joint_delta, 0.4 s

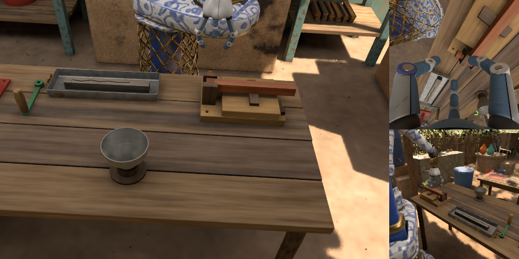R joints 24 15 -41 123 13 47 -13, 238 -312 959, 0 0 -100, 50 -87 0, 62, tips 0 -39 147, 34 20 146, -34 20 146. Torso joints 527. Base. Camera 673 -1182 1543, -34 62 -71, 85 53 5

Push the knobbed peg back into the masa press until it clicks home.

R496494498492492514508499t500500500i500500500m500500500 B500500500
